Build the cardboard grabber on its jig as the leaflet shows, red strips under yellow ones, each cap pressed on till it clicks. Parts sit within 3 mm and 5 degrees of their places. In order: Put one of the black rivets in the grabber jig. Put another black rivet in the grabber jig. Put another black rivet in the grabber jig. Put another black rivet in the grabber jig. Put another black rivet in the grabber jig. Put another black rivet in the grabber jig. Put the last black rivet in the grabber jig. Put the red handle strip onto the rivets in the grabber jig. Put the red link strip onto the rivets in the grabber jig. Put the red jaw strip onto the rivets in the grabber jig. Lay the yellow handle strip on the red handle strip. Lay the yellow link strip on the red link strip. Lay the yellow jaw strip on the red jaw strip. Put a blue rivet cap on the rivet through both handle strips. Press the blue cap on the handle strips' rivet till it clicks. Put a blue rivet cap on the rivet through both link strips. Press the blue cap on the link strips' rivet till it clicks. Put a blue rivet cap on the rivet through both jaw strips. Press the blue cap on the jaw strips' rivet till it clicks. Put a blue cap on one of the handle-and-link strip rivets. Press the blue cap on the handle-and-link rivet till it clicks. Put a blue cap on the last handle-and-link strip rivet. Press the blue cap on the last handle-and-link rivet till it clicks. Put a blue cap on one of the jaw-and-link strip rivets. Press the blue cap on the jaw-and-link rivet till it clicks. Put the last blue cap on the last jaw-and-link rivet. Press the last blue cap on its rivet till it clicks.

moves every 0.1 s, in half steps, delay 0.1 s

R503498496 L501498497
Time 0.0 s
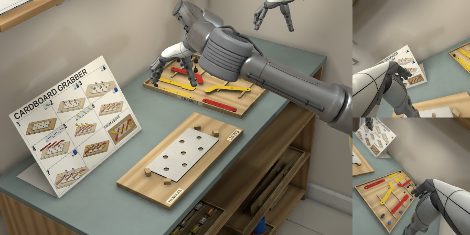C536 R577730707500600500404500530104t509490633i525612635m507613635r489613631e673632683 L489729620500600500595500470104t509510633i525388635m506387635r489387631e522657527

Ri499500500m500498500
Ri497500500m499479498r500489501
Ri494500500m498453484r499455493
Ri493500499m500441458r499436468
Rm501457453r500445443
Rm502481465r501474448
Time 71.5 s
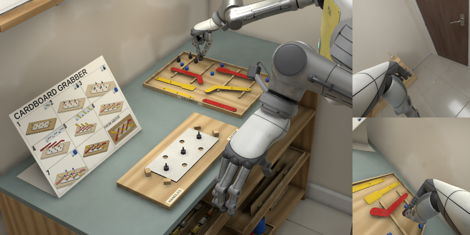C536 R511765726494600503404493526000t517539634i518555636m507547571r489545563e619691695 L522670433500600500571500570104t509510633i525388635m506387635r489387631e613632403

R477498392498480501500
R477500392498480501500
R477498392498482501500t501512496r500501499
R475498393497482499500
R475498393500482500500
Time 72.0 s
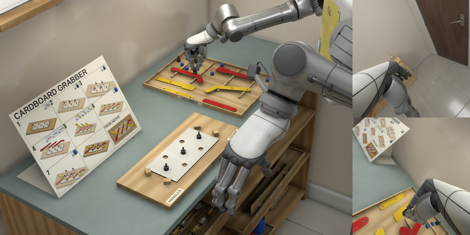C536 R504765698493600501401493510000t517539634i518555636m507548568r489546561e618698691 L522670433500600500571500570104t509510633i525388635m506387635r489387631e613632403

R477500392500482500500
R477498392498482501500
R476498394498482501500
R475498393498482501500
R477498392500482500500
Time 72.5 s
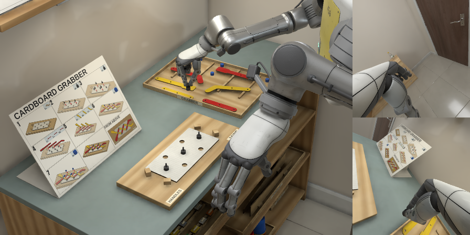C536 R497765670493600500400493494000t517539634i518555636m507548568r489546560e611706686 L522670433500600500571499570104t509510633i525388635m506387635r489387631e613632403

R477498392500482500500
R478498394497480499500
R476498394497480499500
R476498394498482501500
R475498393498482501500
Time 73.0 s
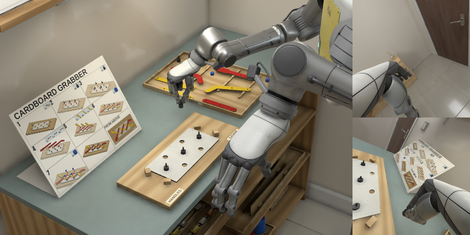C536 R490765642494600499403494478000t517539634i518555636m507548568r489546560e600714679 L522671432500600500571499570104t509510633i525388635m506387635r489387631e613632403

R476498394500482500500
R476498394500482500500
R478498394498482501500
R479500395498482501500
R478506402500484500500
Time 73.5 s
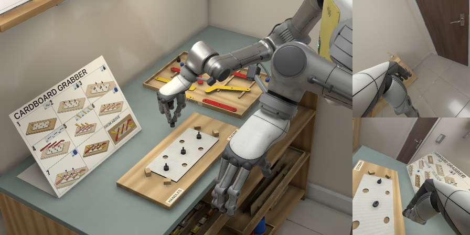C536 R483765614494600498408494462000t517539634i518555636m507548568r489546560e586721668 L522671432500600500571499570104t509510633i525388635m506387635r489387631e613632403

R480514410500484500500
R485528431498486501500
R490538453498488501500
R496540477
R501534490
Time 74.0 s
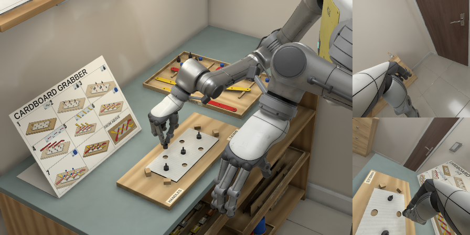C536 R478770593494600497413494451000t517539634i518555636m507548568r489546560e575725657 L522671432500600501571499570104t509510633i525388635m506387635r489387631e613632403

R502520499
hold
hold
hold
hold
R504498503
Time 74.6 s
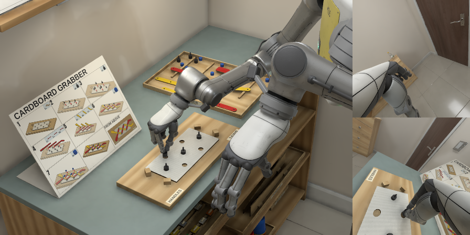C536 R478775592494600497414493450000t517539634i518555636m507548568r489546560e575727655 L522671432500600501571499570104t509510633i525388635m506387635r489387631e613632403

R505498504
hold
R502498503
hold
hold
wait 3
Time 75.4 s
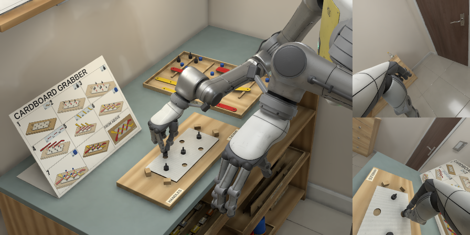C536 R478775592494600497414493450000t517539634i518555636m507548568r489546560e575727655 L522671432500600501571499570104t509510633i525388635m506387635r489387631e613632403

R501502502497500499500
R501506502
R501508502
R503508501
R503508501
R503508501
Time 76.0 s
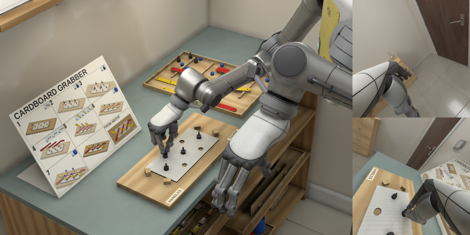C536 R478776592495600496414493450000t517539634i518555636m507548568r489546560e575727655 L522671432500600501571499570104t509510633i525388635m506387635r489387631e613632403

R503506501
hold
hold
Rt502510497i501491497
R501498502t500503499i500497499
Rt500499500i500501500
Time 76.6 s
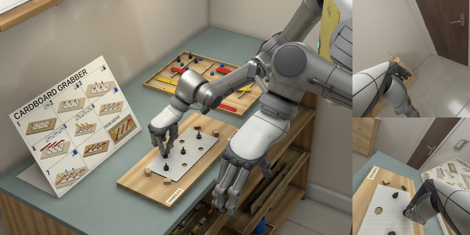C536 R478778592495600496414493450000t517539634i518555636m507548568r489546560e576727655 L522671432500600501571499570104t509510633i525388635m506387635r489387631e613632403

R502498503
R504498503
R506498503t500500499i500503501
R506498503t500498499i500506500
R505494504t499495499i498512499m500499503r500499503
